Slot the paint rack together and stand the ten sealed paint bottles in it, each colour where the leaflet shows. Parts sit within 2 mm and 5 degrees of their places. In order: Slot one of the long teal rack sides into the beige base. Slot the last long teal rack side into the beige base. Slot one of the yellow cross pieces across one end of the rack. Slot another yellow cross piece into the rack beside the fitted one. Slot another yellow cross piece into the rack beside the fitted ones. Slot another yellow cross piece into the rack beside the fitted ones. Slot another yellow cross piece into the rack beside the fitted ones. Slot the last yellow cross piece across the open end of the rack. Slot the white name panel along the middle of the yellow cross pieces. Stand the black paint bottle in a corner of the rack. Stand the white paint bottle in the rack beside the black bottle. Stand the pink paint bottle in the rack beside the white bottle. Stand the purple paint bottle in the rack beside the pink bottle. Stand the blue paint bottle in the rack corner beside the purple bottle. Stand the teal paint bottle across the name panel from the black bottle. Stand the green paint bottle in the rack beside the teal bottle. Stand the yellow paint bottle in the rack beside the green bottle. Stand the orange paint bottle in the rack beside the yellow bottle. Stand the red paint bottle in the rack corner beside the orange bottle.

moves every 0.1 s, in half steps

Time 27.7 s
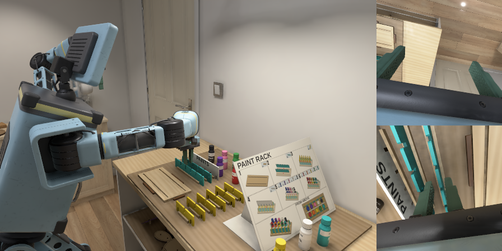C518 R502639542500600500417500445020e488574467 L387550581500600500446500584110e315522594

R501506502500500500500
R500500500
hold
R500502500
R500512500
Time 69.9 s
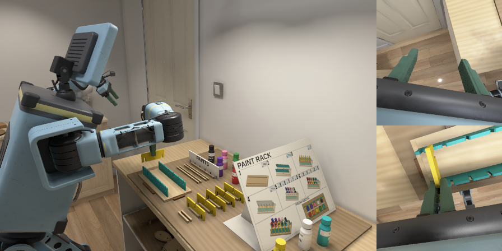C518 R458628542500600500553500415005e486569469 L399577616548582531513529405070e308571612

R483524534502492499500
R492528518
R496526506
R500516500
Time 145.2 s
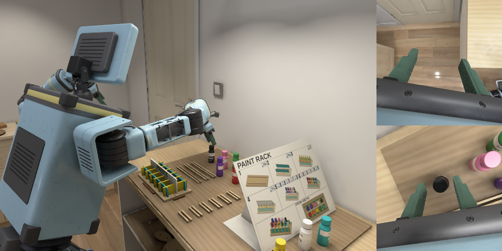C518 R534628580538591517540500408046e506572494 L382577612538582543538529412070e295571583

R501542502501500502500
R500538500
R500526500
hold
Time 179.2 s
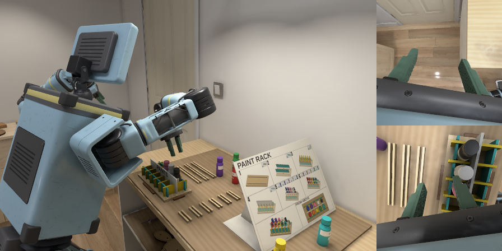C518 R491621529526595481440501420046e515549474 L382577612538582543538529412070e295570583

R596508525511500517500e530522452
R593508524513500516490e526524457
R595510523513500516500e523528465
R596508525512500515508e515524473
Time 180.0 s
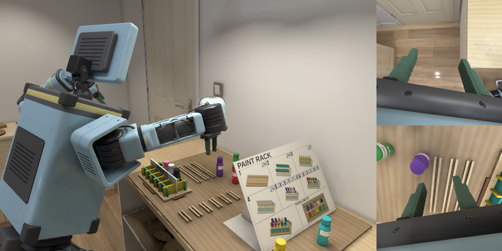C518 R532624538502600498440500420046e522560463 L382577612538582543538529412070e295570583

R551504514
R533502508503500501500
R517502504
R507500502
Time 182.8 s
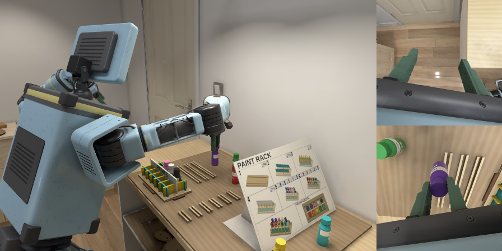C518 R533621544500600501441501420027e521560467 L382577612538582543538529412070e295570583

R402468519
R396472513
R393472507
R392474499
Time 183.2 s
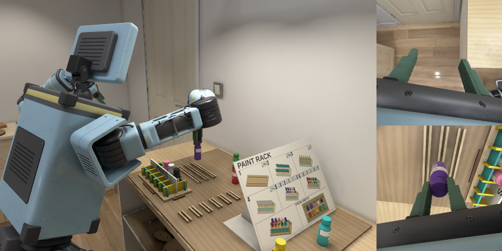C518 R511614547500600501441501419027e519555470 L382577612538582543538529412070e295570583

R395474490
R393474480e486466508
R397474472
R403478467
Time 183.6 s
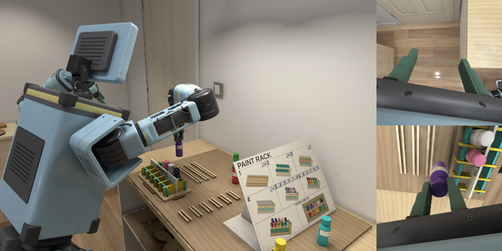C518 R488609543500600501441501419027e516548471 L382576612538582543538529412070e295570583

R415486464
R431494467
R452510476
R470526484
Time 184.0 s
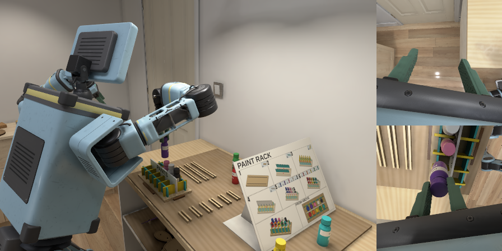C518 R473608536500600501441501419027e515545471 L382577612538582543538529412070e295570583

R486544492
R495554498e500516511
R500550500e501514508
R500536500e502514506
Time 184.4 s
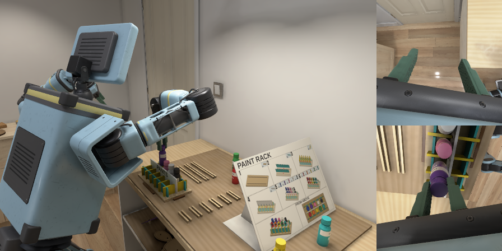C518 R471618535500600501441500419027e515549473 L382577612538582543538529412070e295570583

R500516500e503508501
Re501506502
hold
hold
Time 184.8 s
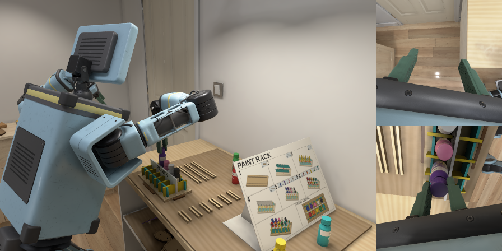C518 R471620535500600501441501419027e516551474 L382577612538582543538529412070e295570583

R497502499
R497508497
R497514497
R497518499
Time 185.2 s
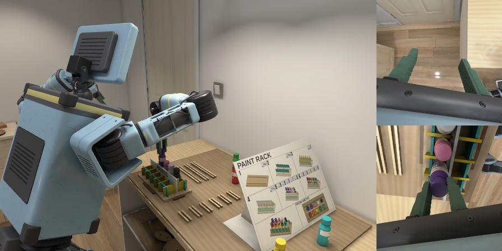C518 R470622535500600501441501419027e516551474 L382577612538582543538529412070e295570583

R499526498
R500532500499502498500
R500530500
R498528501502500499500
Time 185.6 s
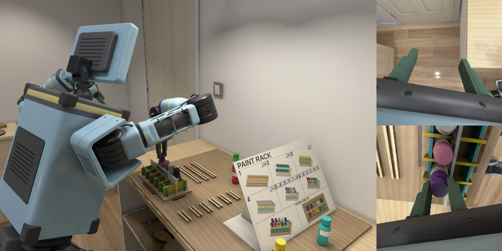C518 R470628535500600501440501420027e516554475 L382577612538582543538529412070e295570583

R500526500
R500520500
R500512500
R500508500
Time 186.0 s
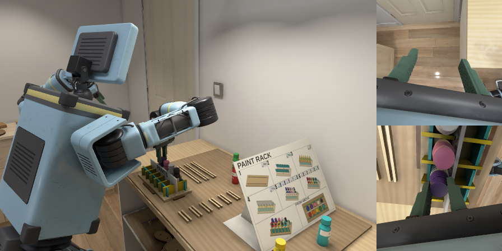C518 R470633535500600502440502420027e516557476 L382577612538582543538529412070e295570583

hold
hold
R500500500
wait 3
R500500500500500500510
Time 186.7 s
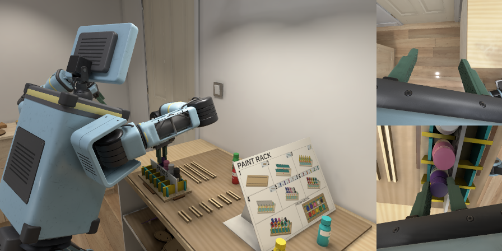C518 R470633535500600502440502420027e516557476 L382577612538582543538529412070e295570583

hold
hold
hold
R500496500
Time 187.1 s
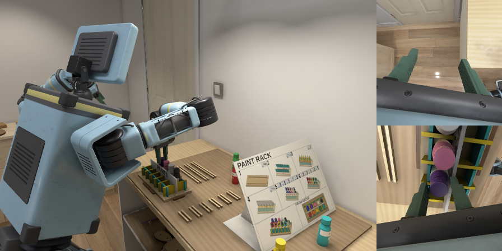C518 R470633535500600502440502420037e516557476 L382577612538582543538529412070e295570583

R500484500
R502470499
R506462500
R519462499
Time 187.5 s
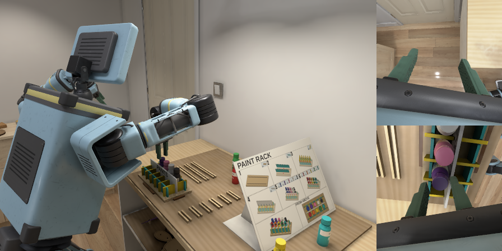C518 R471626535500600502440502420037e516554474 L382577612538582543538529412070e295570583

R539470500498498501500
R562480499497494499500
R583490498497488497500
R597496496496484495500
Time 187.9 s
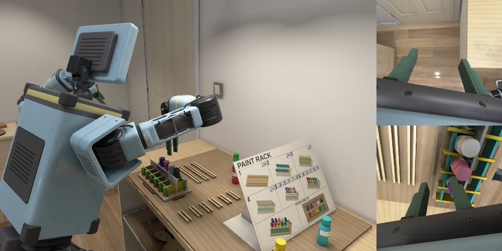C518 R486622535502600500446501416037e519554468 L382577612538582543538529412070e295570583

R606502497495484493500e514506469
R606504497497482493500e511502472
R609502498497482493500
R607502499497482493500
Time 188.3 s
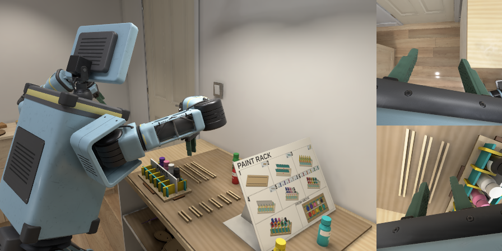C518 R509623534507600498457501410037e522555461 L382577612538582543538529412070e295570583

R606504497497482493500
R606504497497482493500
R606504497497482493500
R607504499497480493500
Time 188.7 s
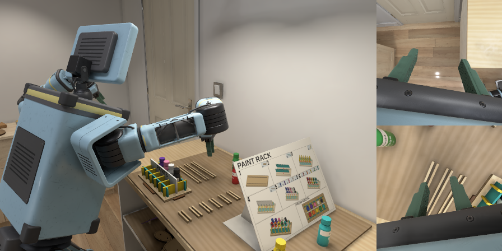C518 R532623533512599497470501405037e523558458 L382577612538582543538529412070e295570583

R609504498497480493500
R607504499499482492509e499506509
R605502500499482492500
R601500501499484492500
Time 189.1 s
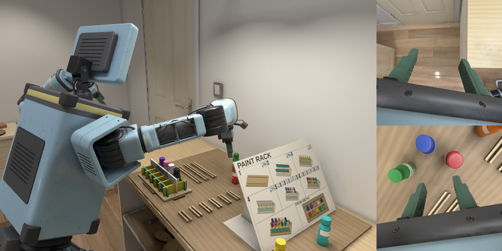C518 R556624533518598497483500401046e523561460 L382577612538582543538529412070e295570583

R589502502500488494500
R569502501500492496500
R548500501
R529500502501498497500
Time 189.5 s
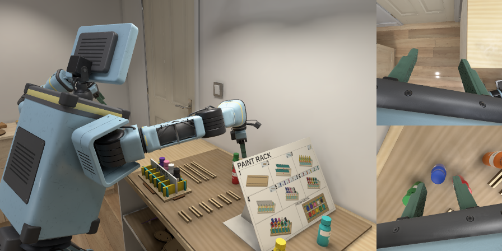C518 R569625532520598498488500401046e522564465 L382577612538582543538529412070e295570583

hold
R503500501
hold
hold
R503514501
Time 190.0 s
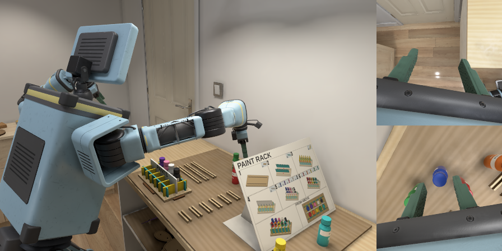C518 R570625533521598498488501401046e522564466 L382577612538582543538529412070e295570583

R504528500
R503542501
R503544501
R500536500500498500500
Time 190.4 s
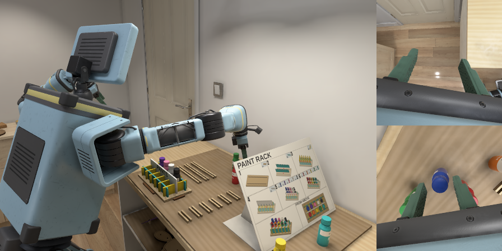C518 R571632533521598498488501401046e522568467 L382577612538582543538529412070e295570583

R500524500
R500512500500500500500
hold
hold
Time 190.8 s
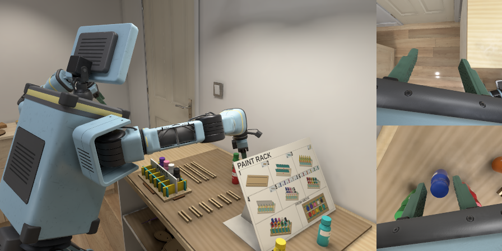C518 R571636533521598498489501401046e522570467 L382577612538582543538529412070e295570583

R498500501500500500460
R500500500500500500460
R500500500500500500461
hold
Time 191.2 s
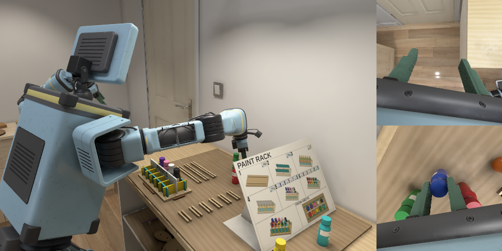C518 R571636533521598498489501401027e522570467 L382577612538582543538529412070e295570583

R500496500
R500484500
R500470500
R494464502
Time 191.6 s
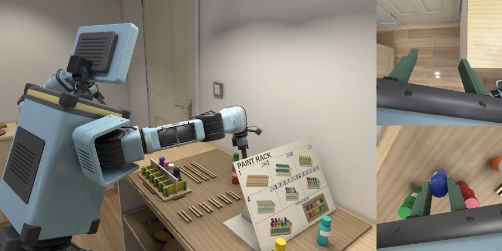C518 R571632533521598498489501401027e522568467 L382577612538582543538529412070e295570583

R487460505
R469462514500502500500
R450466522500504500500
R431470527500510500500
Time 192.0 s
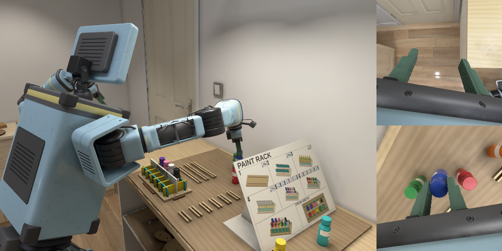C518 R562624536521598498486501401027e522564466 L382577612538582543538529412070e295570583

R415472531498516501500e488468513
R405476533498520501500
R400478530500522500500
R399482527500522500500
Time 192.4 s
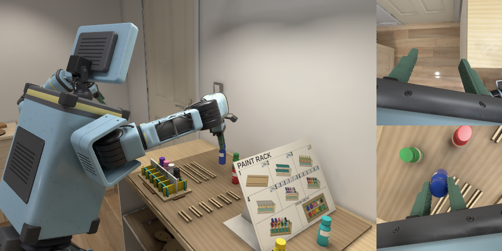C518 R542619543520598495472501404027e520558470 L382577612538582543538529412070e295570583

R399480522500522500500
R398480519501522502500
R397478517501522502500
R397480512500524500500
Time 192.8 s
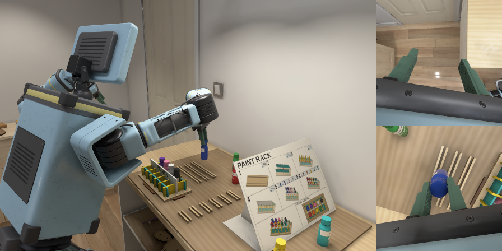C518 R519615547519598492456501410027e516554474 L382577612538582543538529412070e295570583

R397480510500524500500e474472532
R395478507500522500500
R396478502500522500500
R396480498500522500500
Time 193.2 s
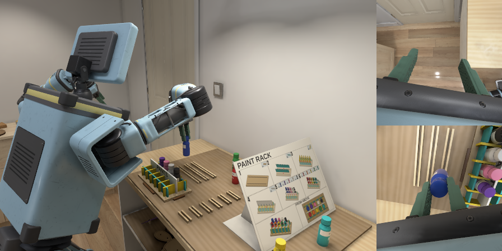C518 R500611548517598489443501418027e511548480 L382577612538582543538529412070e295570583

R395480494498522501500
R398480491499522503500
R399484488501520502500
R409492488500516500500
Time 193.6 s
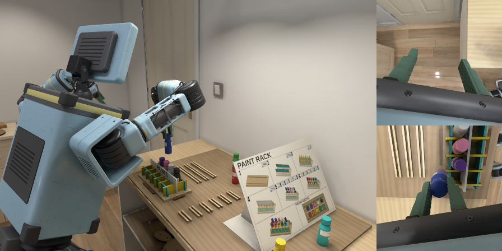C518 R475607546515598486430500429027e505544486 L382577612538582543538529412070e295570583

R427502488500510500500e475484518
R450514492
R472528494
R488544496
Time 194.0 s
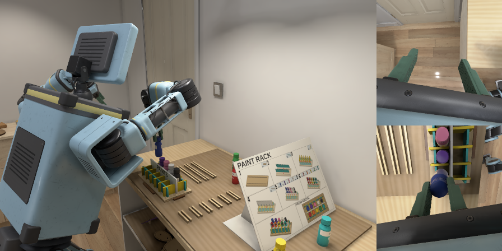C518 R465611544514598486428500431027e501543490 L382577612538582543538529412070e295570583

R497554499
R500548500
R500534500
R500518500
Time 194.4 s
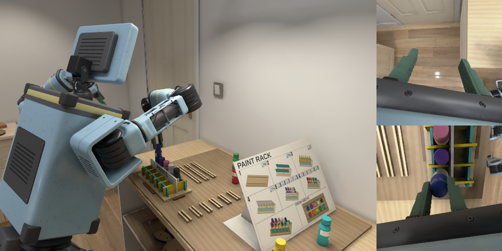C518 R465620544514598485428500431027e502548492 L382577612538582543538529412070e295570583

hold
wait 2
R497502499
R492506497502502499500
R494514496
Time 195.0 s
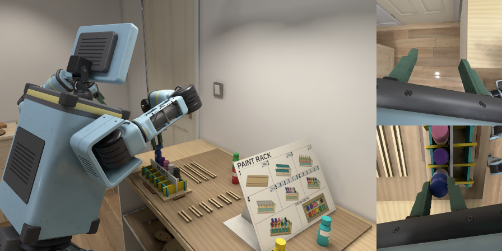C518 R464621544514598486427501431027e502549492 L382577612538582543538529412070e295570583

R497520499
R500526500
R501530502
R500530500
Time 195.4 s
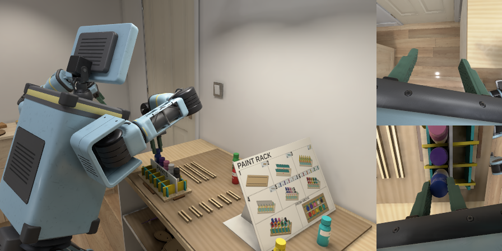C518 R464627544514598486427501432027e502552493 L382577612538582543538529412070e295570583

R500528500
R500524500
R500520500
R500514500
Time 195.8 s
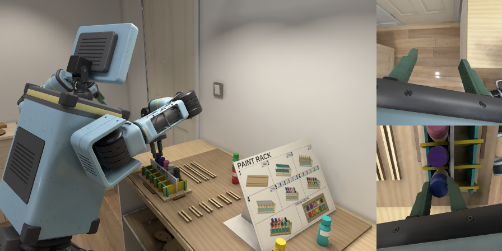C518 R464632544514598486427501431027e502555494 L382577612538582543538529412070e295570583

R500510500
hold
hold
R499498498
R499494498
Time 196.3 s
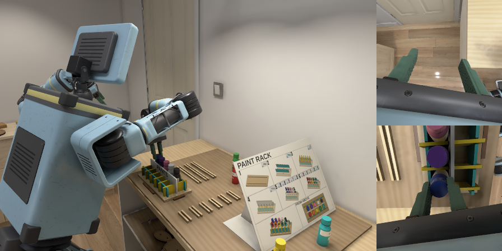C518 R464633544514598486427501431027e502555494 L382577612538582543538529412070e295570583

R499498498
R499504498
Re495496504
hold
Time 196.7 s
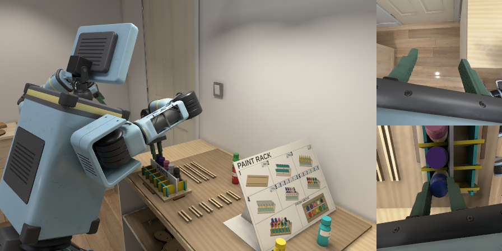C518 R464633544514598486427501431027e502555494 L382577612538582543538529412070e295570583

hold
R500502500500500500510
hold
hold
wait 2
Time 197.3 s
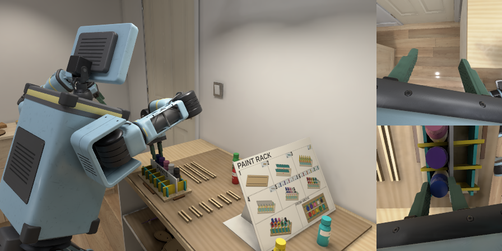C518 R464633543514598486427501431036e502555494 L382577612538582543538529412070e295570583

hold
R501498502
R501484502
R500470500
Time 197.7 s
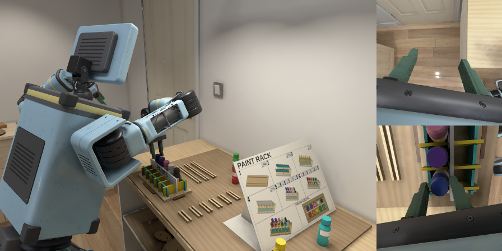C518 R464631544514598486427501431037e502554494 L382577612538582543538529412070e295570583

R501456497
R503450497498500501509
R510448494
R518454486e509470475
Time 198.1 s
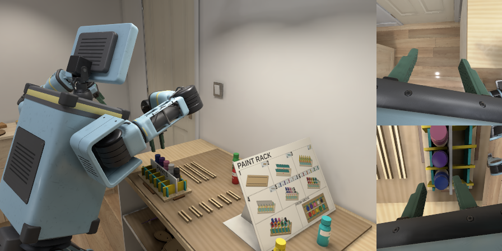C518 R465621542514598486427500431046e503549491 L382577612538582543538529412070e295570583

R528456478
R538458470499498498500
R549458461499496498500
R558460451497496499500
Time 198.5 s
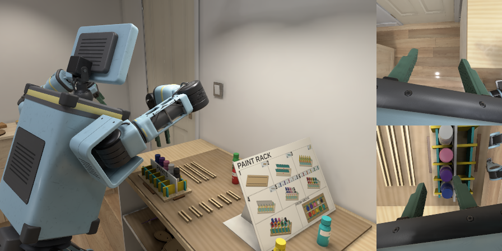C518 R474611535515598486429501430046e508544482 L382577612538582543538529412070e295571584

R569464445497494499500
R574468441497490499500e538488421
R578472437497488497500e534488416
R580474436497488497500
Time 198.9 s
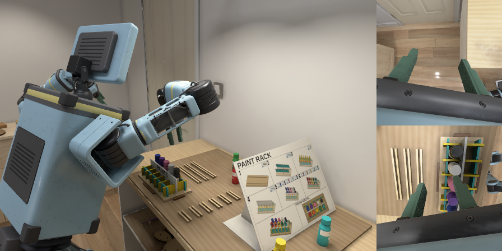C518 R491605522518597486434501425046e516541465 L382577612538582543538529412070e295570583

R580476436497488497500
R582474436497488497500
R582476436497488497500e518508414
R583476433497488497500e513508411
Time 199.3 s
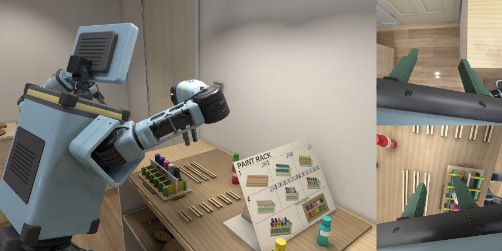C518 R509599508521597486441501419046e521543445 L382577612538582543538529412070e295570583

R583476433497488497500e508514417
R582476436497488497500e507520418
R582478436499488496500e502522422
R582478436498488494500e499522425
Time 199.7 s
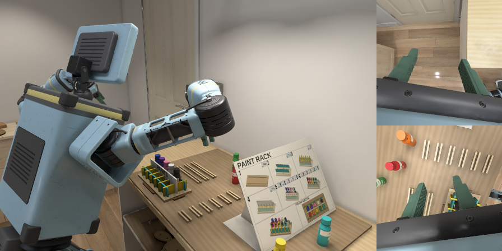C518 R526594494524596487449501414046e522547427 L382577612538582543538529412070e295570583

R582476436496488495500e496524431
R584476435499486496500e493524438
R582478436499486496500e491526439
R577478440499488496500e492524452
